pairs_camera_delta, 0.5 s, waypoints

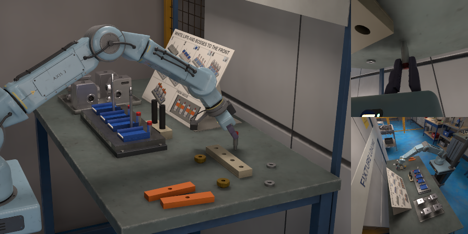R 178 49 1814, 52 77 37, -16 -33 93, 15. Base. Camera 707, 0 -94 -33

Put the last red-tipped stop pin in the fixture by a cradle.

position x=-39 y=-64 z=+10 rotation rx=+0.1 ry=+2.1 rz=+0.8 grip=-15
